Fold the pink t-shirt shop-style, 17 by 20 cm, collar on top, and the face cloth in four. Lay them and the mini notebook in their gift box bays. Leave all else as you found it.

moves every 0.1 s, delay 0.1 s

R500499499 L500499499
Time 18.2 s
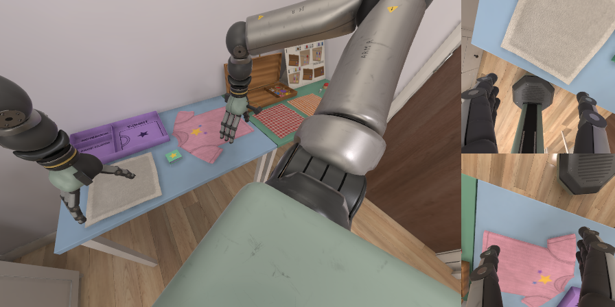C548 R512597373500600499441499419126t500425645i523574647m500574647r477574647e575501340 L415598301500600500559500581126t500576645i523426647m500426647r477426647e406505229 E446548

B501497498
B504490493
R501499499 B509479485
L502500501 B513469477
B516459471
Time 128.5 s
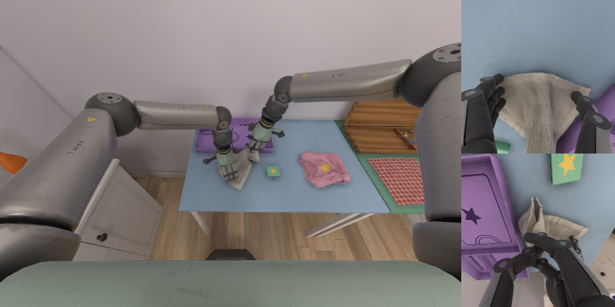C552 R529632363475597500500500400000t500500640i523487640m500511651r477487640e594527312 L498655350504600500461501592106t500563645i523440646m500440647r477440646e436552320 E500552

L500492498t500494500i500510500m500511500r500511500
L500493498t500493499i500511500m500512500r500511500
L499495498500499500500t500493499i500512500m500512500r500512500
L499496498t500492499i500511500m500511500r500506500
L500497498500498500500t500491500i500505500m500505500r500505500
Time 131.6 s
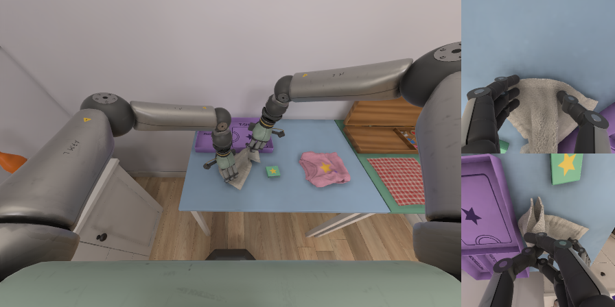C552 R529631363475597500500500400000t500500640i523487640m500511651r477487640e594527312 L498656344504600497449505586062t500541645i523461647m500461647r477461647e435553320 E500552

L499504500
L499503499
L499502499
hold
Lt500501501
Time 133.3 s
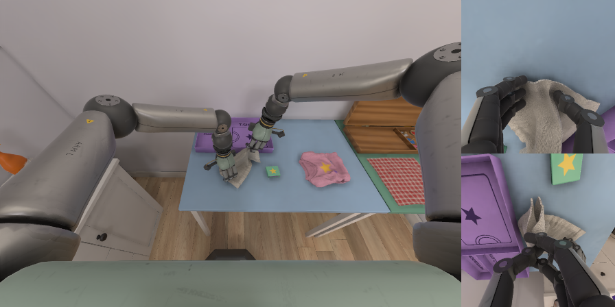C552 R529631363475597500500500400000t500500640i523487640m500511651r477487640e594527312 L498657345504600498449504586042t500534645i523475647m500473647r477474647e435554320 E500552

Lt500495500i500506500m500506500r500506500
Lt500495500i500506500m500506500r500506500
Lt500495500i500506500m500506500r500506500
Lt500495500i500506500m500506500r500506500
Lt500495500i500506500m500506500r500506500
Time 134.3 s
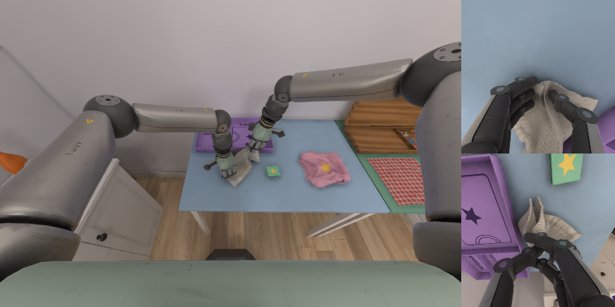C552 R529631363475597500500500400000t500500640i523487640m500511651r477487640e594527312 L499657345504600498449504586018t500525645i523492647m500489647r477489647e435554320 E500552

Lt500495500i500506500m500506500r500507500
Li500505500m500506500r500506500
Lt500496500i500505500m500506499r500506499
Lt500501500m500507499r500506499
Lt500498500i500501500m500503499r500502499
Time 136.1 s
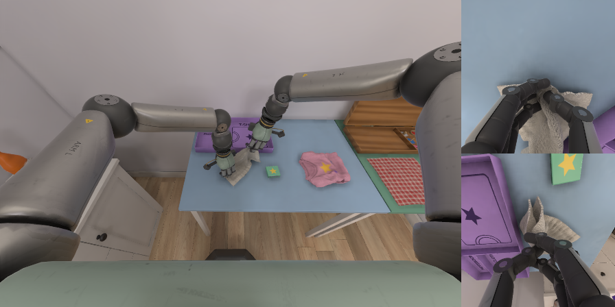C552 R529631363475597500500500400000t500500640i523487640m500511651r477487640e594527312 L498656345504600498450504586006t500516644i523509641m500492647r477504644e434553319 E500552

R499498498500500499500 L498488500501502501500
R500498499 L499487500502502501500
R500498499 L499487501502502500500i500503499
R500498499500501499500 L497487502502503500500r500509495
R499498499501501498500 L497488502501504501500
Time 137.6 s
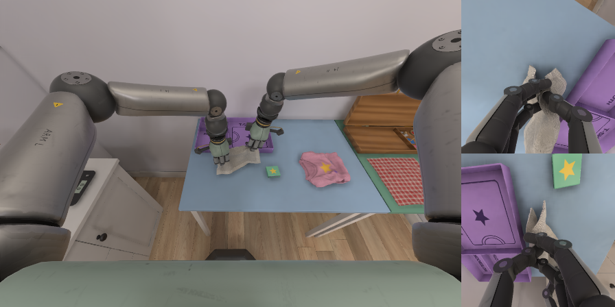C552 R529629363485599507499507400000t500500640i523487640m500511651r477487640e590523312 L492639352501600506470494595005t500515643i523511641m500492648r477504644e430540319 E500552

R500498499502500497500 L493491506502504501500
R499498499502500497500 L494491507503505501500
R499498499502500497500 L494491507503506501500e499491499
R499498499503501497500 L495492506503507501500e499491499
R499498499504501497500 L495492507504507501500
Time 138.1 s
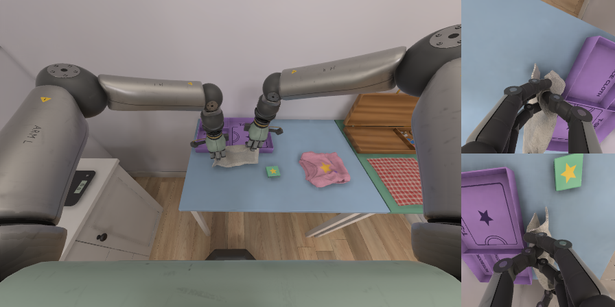C552 R529629364489599510499510400000t500500640i523487640m500511651r477487640e588522312 L489635356500600510479490597005t500515643i523512641m500492648r477505644e428537318 E500552

R499498499504500497500 L494493507504507501500
R499497500504500496500 L494492507504507501500m500519491
R499498499503501496500 L495492508504507501500
R499498499503501496500 L495493508504507501500
R500498499503500497500 L495494508503506501500
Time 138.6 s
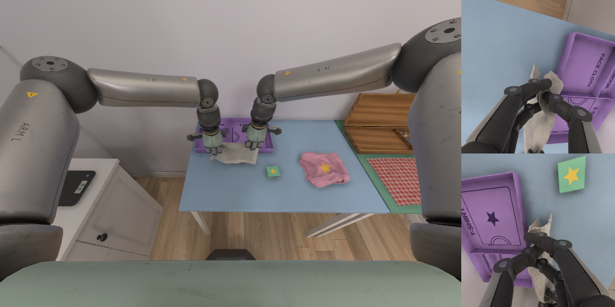C552 R529628364497598517499517401000t500500640i523487640m500511651r477487640e584520313 L486631361500598518493482598005t500515643i523512641m500492648r477505644e425533317 E500552

R500498499503500497500 L496495507503505501500
R500499499503500498500t500513492 L497495506502504501500
R499499499502500498500 L497496504502504501500
R500499499
hold
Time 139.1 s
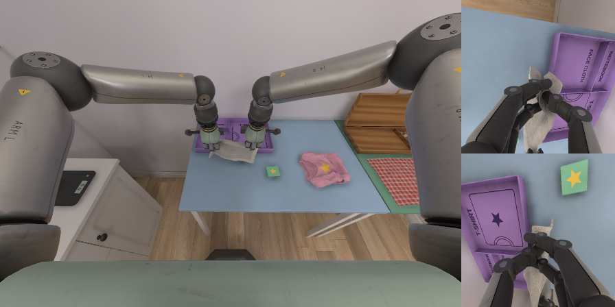C552 R529628364500598521500521402000t500500640i523487640m500511651r477487640e583519313 L484630364500598521500479598005t500515643i523512641m500492648r477505644e425532316 E500552

Rt500514491
hold
hold
hold
hold
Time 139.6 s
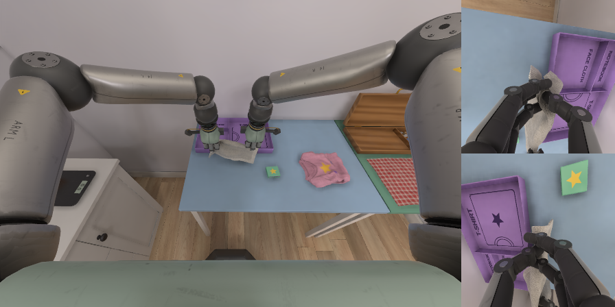C552 R529628364500598521500521402000t500501640i523487640m500511651r477487640e582519313 L484630364500598521500479598005t500515643i523512641m500492648r477505644e424532316 E500552

hold
hold
hold
hold
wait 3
R500500498502500500500 L500501498502500500500
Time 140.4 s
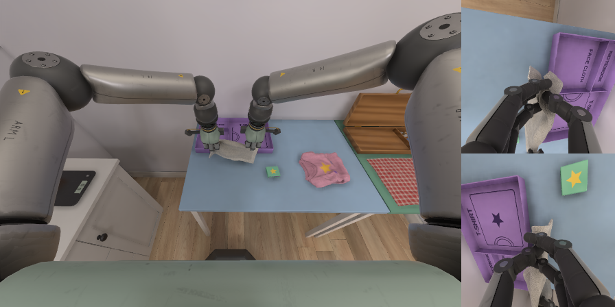C552 R529628364500598521500521402000t500501640i523487640m500511651r477487640e582519313 L484630364500598521500479598005t500515643i523512641m500492648r477505644e425532316 E500552

R500502497504500500500 L500504497504500500500
R501503495506500500500 L499507496506500500500
R501504494507500500500e507506500 L499508495507500500500
R501505493508500500500e508510501 L499508494508500500500
R501506492509500500500e506512502 L499508493509500500500
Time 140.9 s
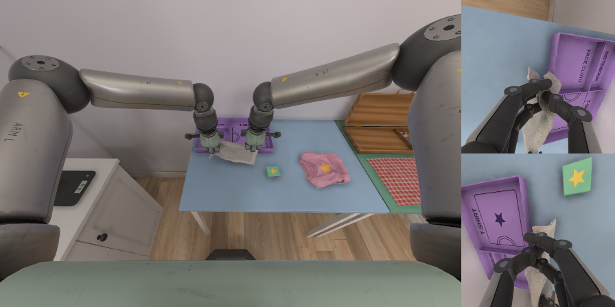C552 R529630363500595530500530405000t500500640i523487640m500511651r477487640e586521313 L484633363500596530500470596005t500515643i523512641m500492648r477505644e422534316 E500552

R500505492508500500500 L499507493508500500500
R499505491506500500500 L499507492506500500500
R500505490504500500500 L499505491505500500500
R500504488504500500500 L499504489504500500500
R500504488504500500500 L500503488504500500500
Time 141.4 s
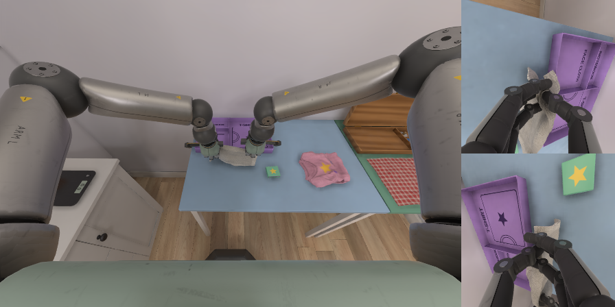C552 R529633359500592540500540408000t500500641i523487640m500511651r477487640e587523313 L484636360500592540500460592005t500515643i523512641m500492648r477505643e420536316 E500552

R500504488503500500500 L500503488504500500500
R500504487503500500500 L500504489504500500500
R500504487504500500500 L500504489503500500500
R500504488503500500500 L500504489503500500500
R500505489503500500500 L499504489503500500500m500519492e503501501
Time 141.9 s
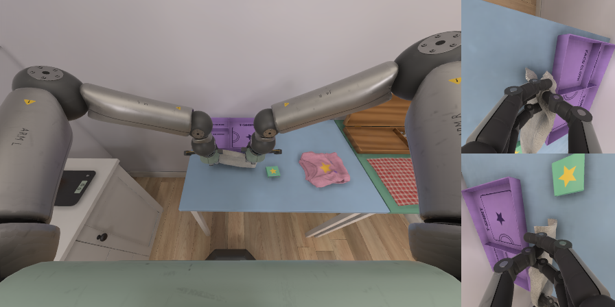C552 R529635353500588547500547412000t500500641i523487640m500511651r477487640e587525314 L484639354500589546500454589005t500515643i523512640m500492648r477505643e420538316 E500552

R500505489503500500500 L500504489503500500500
R500504488 L500503490503500500500
R500504488502500500500 L500503489502500500500
R500504489503500500500 L499503489502500500500
R500505489503500500500 L499504489503500500500
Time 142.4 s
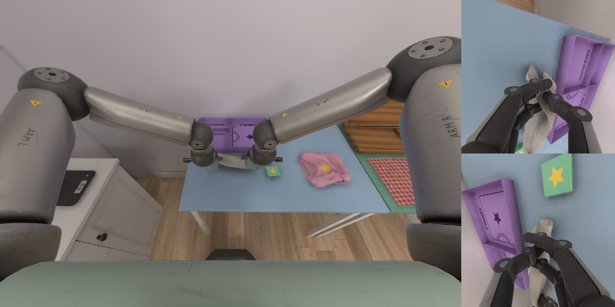C552 R529638347500586550500550414000t500500641i523487640m500511651r477487640e585527315 L483641349501586550500450586005t500515643i523512640m500492648r477505643e421538317 E500552

R500505489 L499504490503500500500
R500505489502500499500 L500503491502500501500
R500503490502500499500e496509503 L500502492502500501500
R500503492502500500500e502512502 L500502492502500500500
R501502494e505511501 L500501494
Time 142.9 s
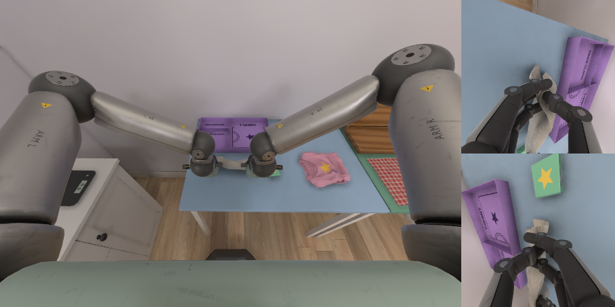C552 R529640342500584553500553416000t500500641i523487640m500511651r477487640e583530316 L483643345500585553500447585005t500515643i523512640m500492648r477505643e423540317 E500552

Re502507501 L500501496501500500500
hold
hold
hold
hold
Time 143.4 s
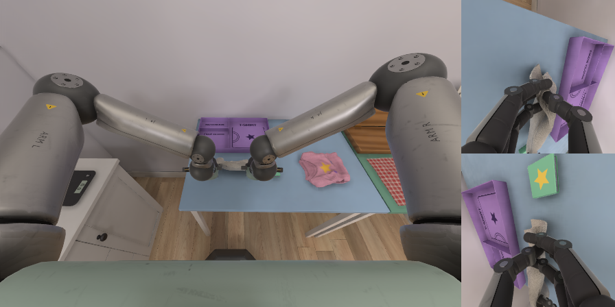C552 R529641341500584554500554416000t500500641i523487640m500511651r477487640e584532316 L483644343500584555500445584005t500515643i523512640m500492648r477505643e424541318 E500552

hold
R500501497501500500500 L500500498
R500502495 L500501496501500500500
R500503493501500500500 L500502494
R500504492 L500503492501500500500
R500505491502500500500 L499504491502500500500
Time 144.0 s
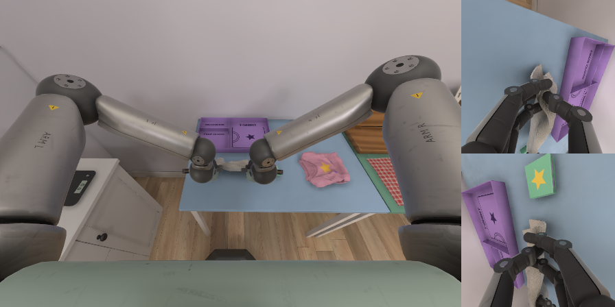C552 R529643339500583555500555417000t500500641i523487640m500511651r477487640e583534317 L483645341500583555500445583005t500515643i523512640m500492648r477505643e425542318 E500552

R501506490 L500505491502500500500
R501506490 L500505491502500500500
R500506490501501500500 L500505491
R500506490502501500500 L500504491502500500500
R500506490502500500500 L499504491502500500500
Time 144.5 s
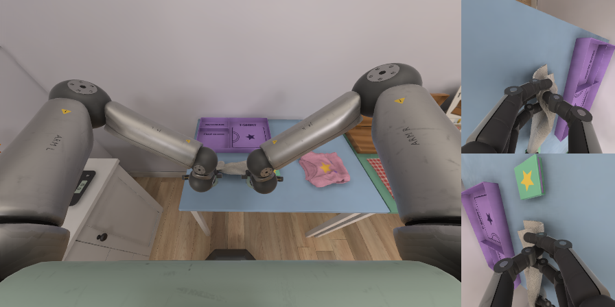C552 R529646334500582558499558418000t500500641i523487640m500511651r477487640e579538318 L483648337501582558500442582005t500515643i523512640m500492648r477505643e427545319 E500552

R500506490502500500500 L500505490502500500500
R500506489 L500505490
R500506489501500499500 L500505491
R500506490 L500504492501499500500
R500506490501500500500 L500504491502499500500
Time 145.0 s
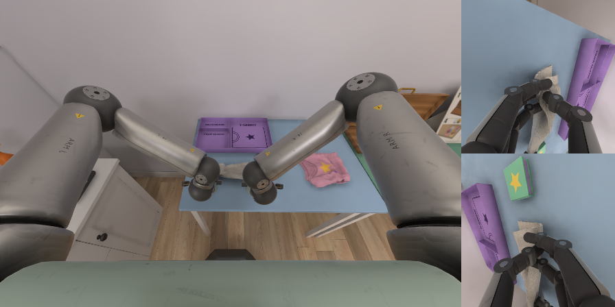C552 R529650329501580559500559420000t500500641i523487640m500511651r477487640e573543320 L483651333500581559500441581005t500515643i523512640m500492648r477505643e431549319 E500552

R501506490502500500500 L500505491
R501507490 L500505491
R500507490 L500504492501500500500e509503500
R500505491501500500500 L500504492502500500500e513501501
R500504491 L500503493e513499501
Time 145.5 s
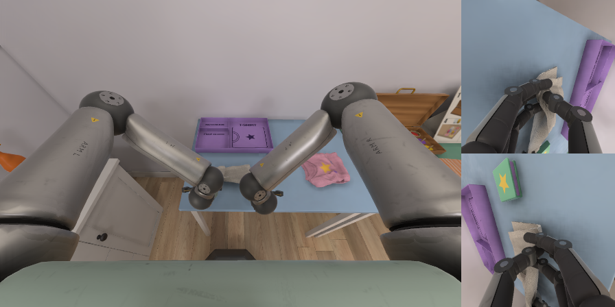C552 R529654325500579561500561421000t500501640i523487640m500511651r477487640e568548320 L483654329500579561500439579005t500515643i523512640m500492648r477505643e437552320 E500552

R500504492501500500500e488503500 L500503494e512497501
R500503494t500512492e486499500 L500502495e510495500
R499500497t500515491e493497501
Rt500516491e500499501
hold
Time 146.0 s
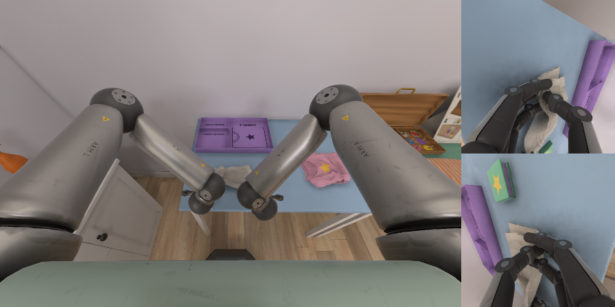C552 R529655323500579562500562421000t500502640i523487640m500510651r477487640e563548320 L483655327501579561500439579005t500515643i523512640m500492648r477505643e441550321 E500552

hold
hold
hold
hold
hold
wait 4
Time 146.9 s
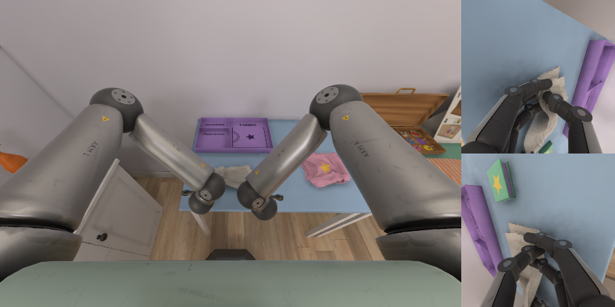C552 R529655323500579562500562421000t500503641i523487640m500512651r477487640e563548320 L483655327500579561500439579005t500515643i523512640m500492648r477505643e441550321 E500552

hold
hold
hold
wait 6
Rt500513491i500501500m500479491r500501500 L500499498r500507497
R500498499t500504497i500509503m500485494r500509503 L500498498t500486494i500491503m500510495r500498500
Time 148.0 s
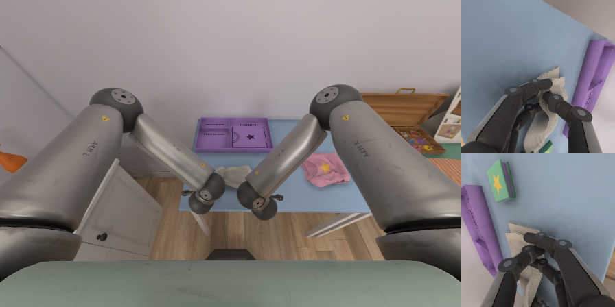C552 R529655323500579562500562421000t500503641i523487640m500512651r477487640e563548320 L483655327500579561500439579005t500515643i523512640m500492648r477505643e441550321 E500552

R500497499t500487502i500520505m500499495r500523506 Lt500501499i500477505m500494498r500481503
Rt500474504i500531506m500509497r500528505 L500498499t500511501i500466506m500483499r500475503
R500498498i500525504 L500498499t500514502i500470504m500484499r500477502
R500497498t500480503i500518502m500511498r500518502 L500497499t500515502i500479502m500485499r500480501
Ri500510502r500512502 Lt500508501i500488500m500493499r500488500
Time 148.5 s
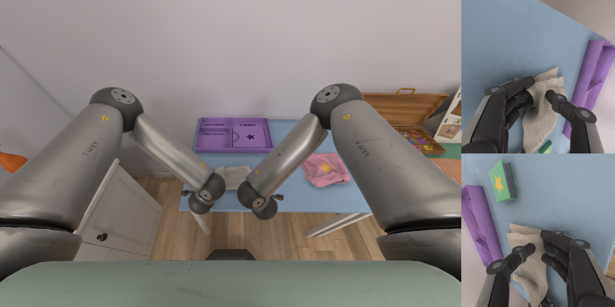C552 R529654323500579562500562421018t500483645i523515646m500519648r477514645e563548320 L483654327500579561500439579028t500523644i523482646m500478647r477482646e441550321 E500552

R499498498i500506501m500503499 L500498499t500503500i500494500m500498500r500494500
Rt500497500 Li500498500
R500499499r500501500 Lt500499500
hold
hold
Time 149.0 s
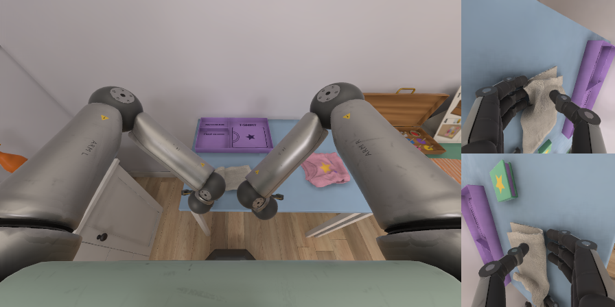C552 R529654323500579562500562421030t500475645i523523647m500523647r477523647e563547320 L483653327500579561500439579037t500528645i523474646m500473647r477474646e441549321 E500552

hold
hold
L500499498
L501499498
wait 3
R500497496499500500500 L500497496499500500500e500495500
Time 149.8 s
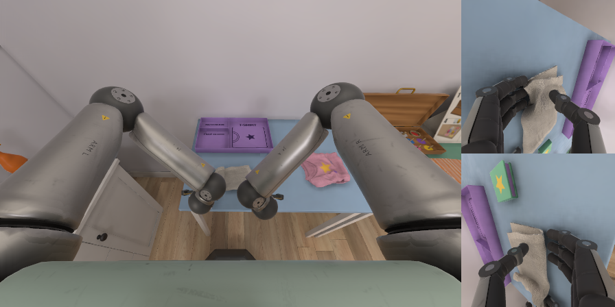C552 R529654323500579562500562421030t500475645i523523647m500523647r477523647e563547320 L483653327500579561500439579036t500528645i523474646m500474647r477474646e441549321 E500552

R500494494498500500500 L499494493498500501500e503490500
R500492492496500500500 L499492491496500501500e499487500
R501491492495500500500 L498491490495500500500e490488499
R502489495493500500500 L497489492493500500500e480486498
R502486498490500500500 L496486495490500500500e470481496
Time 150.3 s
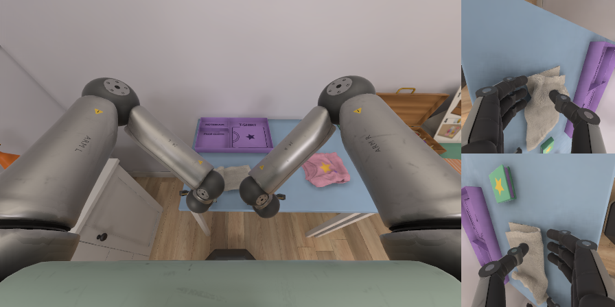C552 R530650320500584555500555416030t500475645i523523647m500523647r477523647e569542320 L482650323500584555500445584036t500528645i523474646m500474647r477474646e439543320 E500552

R503486499488500500500 L495486496488500500500
R503486500486500500500 L494486496486500500500
R503485501485500500500 L494485498485500500500
R504485501485500501500 L493486499485500500500
R505486501486500501500 L493486500486500500500
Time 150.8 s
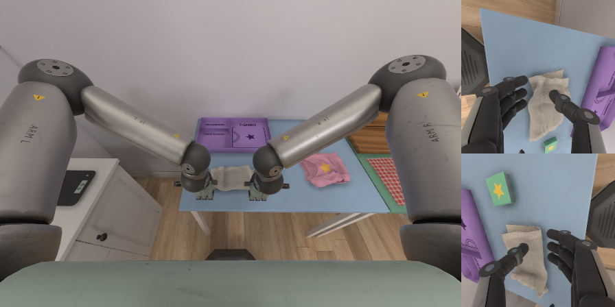C552 R531643320501594535500535406030t500475645i523523647m500523647r477523647e585533316 L479643322500594535500465594036t500528645i523474646m500474647r477474646e424535317 E500552

R505486502487500500500 L493486501487500500500
R506487504488500500500 L492487503487500500500
R506487507488500500500 L491487504488500499500
R507488508488500500500e509492494 L492488505489500499500
R506489508490500500500 L493490505490500500500
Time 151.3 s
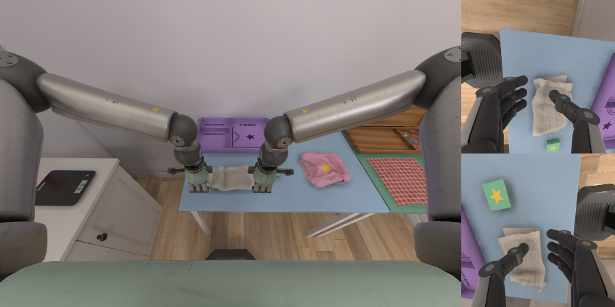C552 R535636322500600509500509400030t500475645i523523647m500523647r477523647e598527311 L475636323501600509500491600036t500528645i523474646m500474647r477474646e410529311 E500552

R505491508492500500500 L494492505492500501500
R504494505494500500500 L495494503494500500500
R503496503 L497496501497500500500
R501499500
hold
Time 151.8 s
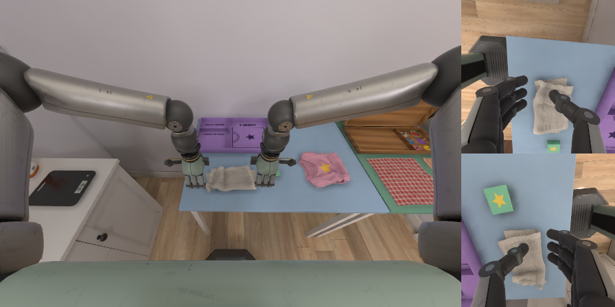C552 R536634325500600500500500400030t500475645i523523647m500523647r477523647e599526309 L473634325500600500500500600036t500528645i523474646m500474647r477474646e409528310 E500552

hold
R499502501500501500500i500501500m500501500r500501500 L501502501500498500500t500498500i500501500m500502500r500502500
R498505504500503500500t500496500i500505500m500505500r500505500 L502505504500496500500t500495500i500504500m500505500r500505500
R497508507499504500500t500494500i500507500m500507500r500507500 L502508506500495500500m500505500
R496510509499504500500 L503510508500494500500t500495500i500504500m500505500r500505500
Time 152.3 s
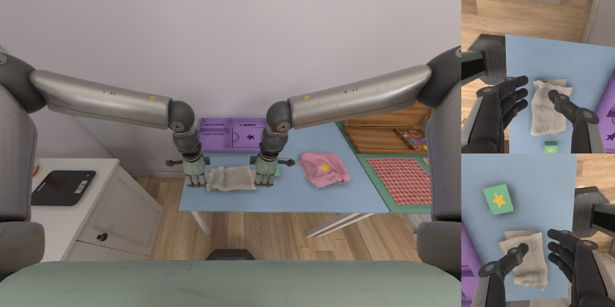C552 R536636327500600500496500400036t500473645i523526647m500526647r477526647e598527311 L473636327500600500496500600030t500524645i523477646m500477647r477478646e410530311 E500552

R495512511500505500500i500503500 L503512510499493500500t500496500i500504500m500504500e508506505
R494513511500505500500 L504513510499491500500t500495499i500502500
R494513511500505500500 L504513511500491500500t500499500i500500501m500501500
R495513512500506500500 L504513510500491500500t500499500i500500501m500501500
R495514512500506500500 L503513510500491500500i500501500
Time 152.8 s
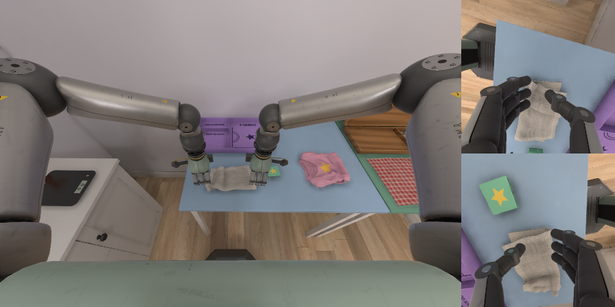C552 R533643333500600499487499401043t500469645i523529647m500530647r477530647e593533314 L475643332500600498480502598022t500520645i523479647m500481647r477480646e414534314 E500552

R495513511500506500500 L504513510500492499500i500502500
R495512510500505500500 L504513510500492499500
R496510509500504500500 L503510509500493500500
R497509508500504500500 L502508506500494500500
R498507506500503500500 L502506504500496500500
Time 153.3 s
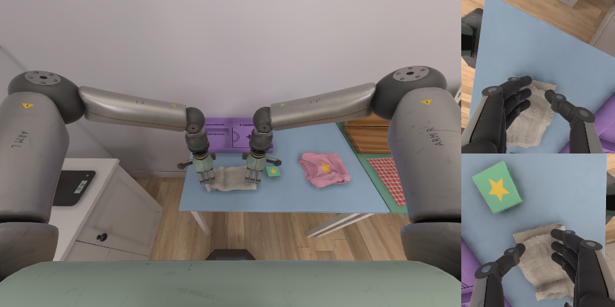C552 R530649339500600498478498402043t500469645i523529647m500530647r477530647e589537316 L477649337501600498468502595021t500520645i523481647m500481647r477480646e417539315 E500552

R499504502 L501504502
R499502500 L501503500
R500503499 L500504499
R500505499 L500505499
R500506499 L500506499
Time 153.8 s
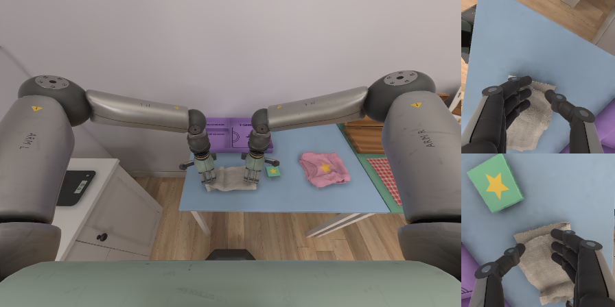C552 R530652340500600498477498403043t500469645i523529647m500530647r477530647e587540316 L477652339501600498465502594021t500520645i523481647m500481647r477480646e418542316 E500552

R500506499e498502501 L500506499
R500506499e498502501 L500506499
R500506499e498505501 L500507499
R500506499e499506501 L500506499
R500506499e499505501 L500505499
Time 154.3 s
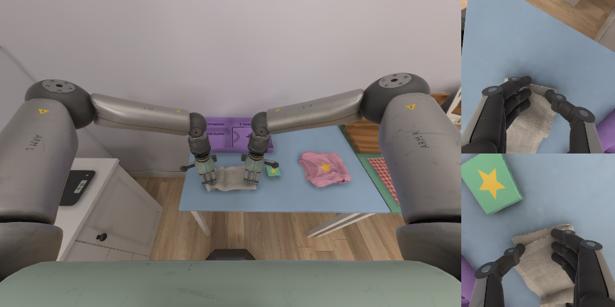C552 R530655340500600498477498403043t500469645i523529647m500530647r477530647e586541317 L477655338501600498465502594021t500520645i523481647m500481647r477480646e419544316 E500552

R500504499e499504501 L500504499
R500504498e499503501 L500503499
Rt500499499e499503501
R501503499500500500500 L500502500
Ri500501500 Lt500501500m500499500r500500501
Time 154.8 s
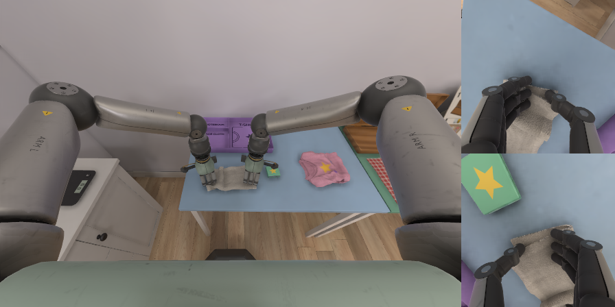C552 R530657341500600498477498403043t500469645i523529647m500529646r477529646e586543317 L477657339501600498465503594021t500520645i523481647m500481646r477481646e419545317 E500552

hold
hold
R500503499499500500500 L499502500497499499500m500499501
R500503499497500501500 L499502500494499498500
hold
Rt500500501i500501500m500501501r500501500
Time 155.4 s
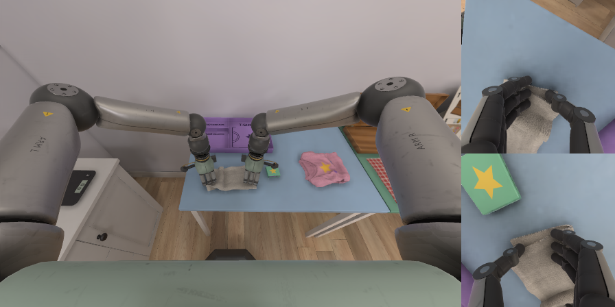C552 R530657341498600495477495403043t500469644i523529646m500529646r477529647e586543317 L477657339503600493465508593022t500520644i523481647m500481647r477481647e419545317 E500552

Lt500501501
hold
Rt500497501i500504501m500503501r500503501 Lt500503501i500498500m500497501r500498500
R500503497500499500500t500493500i500508500m500508500r500507500 L500501498500502500500t500507501i500495500m500493500r500494500
R501503495500497499500t500488500i500513500m500513500r500512500 L500502496500504500500t500513501i500491500m500488500r500489500
R501503494500497499500t500482500i500517500m500518500r500517500 L500502495500504500500t500517500i500489500m500483500r500484500
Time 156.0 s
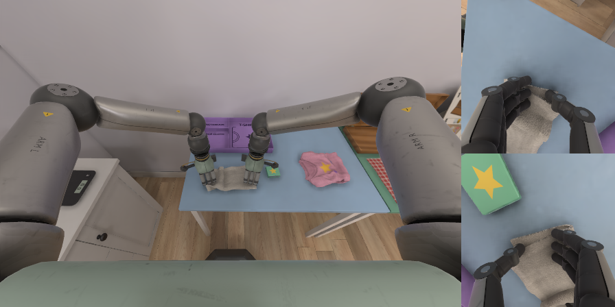C552 R530657340498600495478495403046t500468645i523532646m500531647r477532646e586543317 L477657339503600493467508594025t500522645i523478647m500479647r477479647e419545317 E500552

R501503494500497500500t500479499i500519499m500520499r500519499 L500501495501504501500t500518500m500484500r500485500
R501502495500496500500t500479499i500516499m500518499r500517499 L499502496501504501500t500517500m500487500r500487500
R502502495501496500500t500481499i500511499m500514499r500513499 L499502497501504500500t500513500
R501502495501497500500t500486499 L499501497501504500500m500496500
R501502496500497499500t500502501i500498501m500498501r500498501 L499501496500505500500t500499500i500503499m500501500r500501500
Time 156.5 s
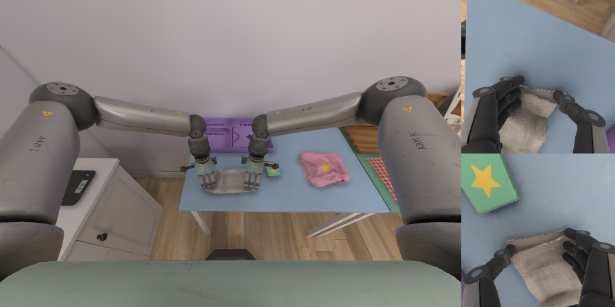C552 R530657338499600496484496401084t500450644i523553646m500551646r477552646e587542317 L477657337502600494474506596056t500536644i523469647m500463646r477463646e419545317 E500552

R501502496500496499500t500516500i500490501m500491501r500491501 L500501496500505501500t500487499i500507499m500507500r500507500
R501501495t500528499i500484501m500485501r500485501 L500501496501504501500t500477496i500511498m500512499r500513499
R502502495500498500500t500534495i500482500m500481500r500481500 Lt500473493i500512497m500514498r500514498
Lt500481495i500510498m500512498r500512498
Rt500519495i500486498m500484498r500484498 Lt500493498m500508499
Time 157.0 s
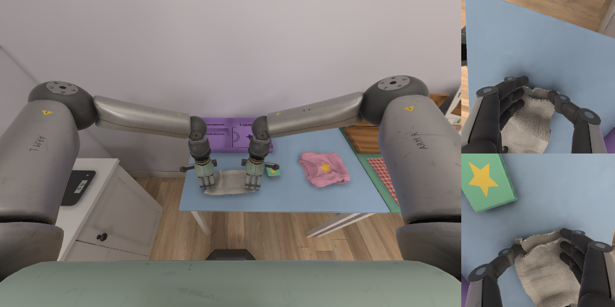C552 R530657336499600496489496401050t500472643i523538646m500540647r477539646e587542317 L477657336501600495480505598026t500517641i523480644m500473645r477474645e419544317 E500552

R501502501t500508499i500489499m500487499r500488499 Lt500501502i500503501m500504500r500504500
Rt500501502i500493500 Lt500505503m500501501r500502501
Rt500497503i500496500 Lt500506504i500500502r500500502
Rt500496503i500498501r500497501 Lt500505503
Rm500498501 Lt500504502m500499501
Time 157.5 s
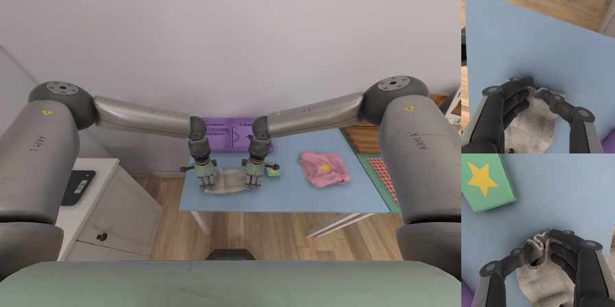C552 R530657336499600495489495401028t500481642i523526646m500527645r477527645e587542317 L477657336501600495480505598021t500517643i523483646m500478645r477479646e419544317 E500552

Rt500497502i500500501
Lt500502501
Rt500498501 Lt500502501
Rt500498501 Lt500502501
Lt500502501i500499500m500499501
R501501500
L500500499
R501500500 L500499499
Rt500499500 L500499499
R501499499 L500498499
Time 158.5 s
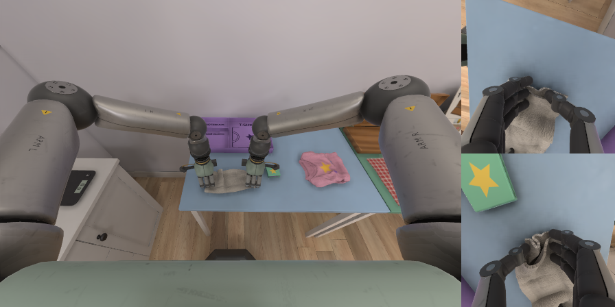C552 R530657336499600496489495401031t500478645i523526647m500527646r477526646e587542317 L477657335501600495480505598025t500520644i523482646m500478646r477478646e419544316 E500552

R501499499
R501498499 L500498499
L500498499
R500497499 L500497499
R500497499 L500496499t500502500i500496500m500501500
